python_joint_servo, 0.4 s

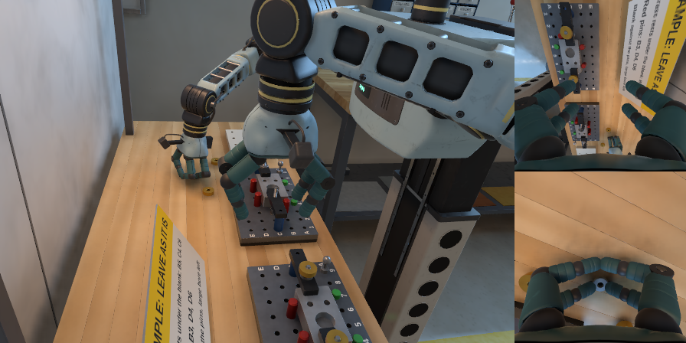R joints 68 44 -89 95 -112 70 -60, 500 -175 -2, 13 6 -99, 40 -91 0, 0, tips 19 -6 109, 19 7 109, -19 14 109, -19 -14 109. L joints 122 73 -108 117 -76 97 44, 403 300 251, 0 0 -100, 100 -1 0, 64, tips 19 40 124, 19 -39 124, -19 -40 124, -19 40 124. Torso joints 738. Base. Camera 513 667 516, -20 -84 -50, -98 18 9
right.servo_j([1.183, 0.768, -1.557, 1.659, -1.951, 1.221, -1.042])
right.gripper.move(0.000)
right.move_thumb(0.019, -0.006, 0.109)
right.move_index(0.019, 0.007, 0.109)
right.move_middle(-0.019, 0.014, 0.109)
right.move_ring(-0.019, -0.014, 0.109)
left.servo_j([2.134, 1.269, -1.879, 2.050, -1.321, 1.700, 0.762])
left.gripper.move(0.064)
left.move_thumb(0.019, 0.040, 0.124)
left.move_index(0.019, -0.039, 0.124)
left.move_middle(-0.019, -0.040, 0.124)
left.move_ring(-0.019, 0.040, 0.124)
torso.move(0.738)
base.move(0.000, 0.000, 0.000)

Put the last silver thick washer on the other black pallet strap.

right.servo_j([1.188, 0.773, -1.555, 1.670, -1.949, 1.228, -1.038])
right.move_thumb(0.019, -0.004, 0.108)
right.move_index(0.019, 0.005, 0.107)
right.move_middle(-0.019, 0.011, 0.108)
right.move_ring(-0.019, -0.010, 0.107)
left.servo_j([2.134, 1.269, -1.878, 2.051, -1.320, 1.701, 0.762])
left.move_thumb(0.019, 0.041, 0.124)
left.move_middle(-0.019, -0.039, 0.123)
